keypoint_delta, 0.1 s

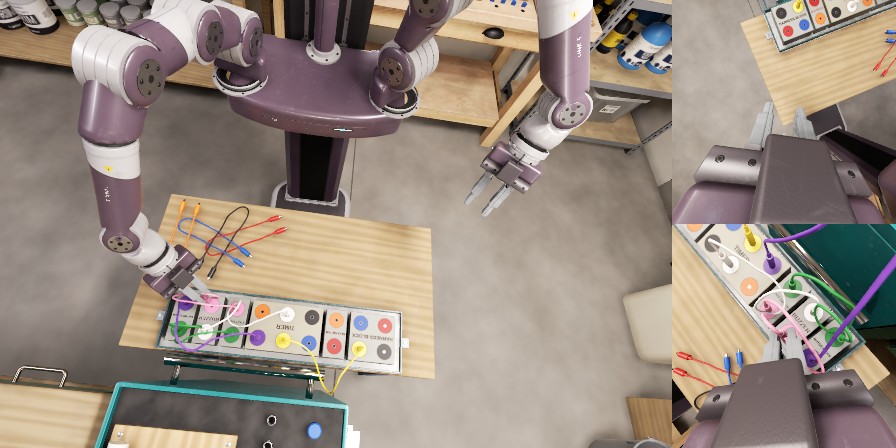R -215 768 165, 44 84 -32, -60 1 -80, 11. L 362 583 329, -29 88 -38, -79 0 61, 30. Base. Camera 873, 10 90 42, 99 -11 0

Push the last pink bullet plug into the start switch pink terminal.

R501520500491502490504502508 L520497506505502500505501501 B500500500
